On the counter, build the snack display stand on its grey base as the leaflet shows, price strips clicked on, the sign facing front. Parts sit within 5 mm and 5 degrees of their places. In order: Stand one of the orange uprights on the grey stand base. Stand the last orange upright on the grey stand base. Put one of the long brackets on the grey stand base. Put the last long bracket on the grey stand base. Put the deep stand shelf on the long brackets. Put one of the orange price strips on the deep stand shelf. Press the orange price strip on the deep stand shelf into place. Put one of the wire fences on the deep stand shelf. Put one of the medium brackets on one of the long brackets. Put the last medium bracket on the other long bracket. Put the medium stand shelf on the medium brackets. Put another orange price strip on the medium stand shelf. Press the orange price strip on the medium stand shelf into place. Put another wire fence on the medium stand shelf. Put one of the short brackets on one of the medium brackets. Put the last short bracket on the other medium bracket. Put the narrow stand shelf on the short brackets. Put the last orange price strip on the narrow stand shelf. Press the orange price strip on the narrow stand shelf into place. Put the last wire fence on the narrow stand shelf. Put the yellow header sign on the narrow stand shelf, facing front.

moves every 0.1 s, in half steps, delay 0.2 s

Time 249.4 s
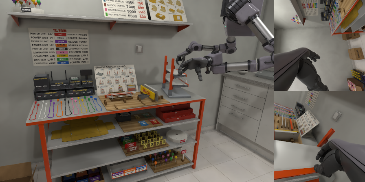C517 R611563702493600495410495544014t515533624i522562625m505562625r489540566l473538560e715519670 L572549487462551423592521468096t515512623i526395624m505394625r484394622l460398603e685520479

B509512497
B513516495
B517521494
B520526494
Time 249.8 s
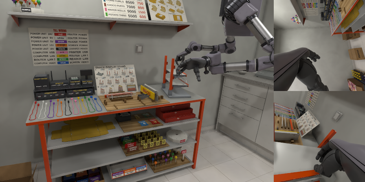C517 R608563700493600496410495544014t515533624i522562625m505562625r489540566l473538560e713519669 L569549485461551424592521467096t515512623i526395624m505394625r484394622l460398603e682520477

B524531493
R499500499 B527534492
B530538490
B532541490
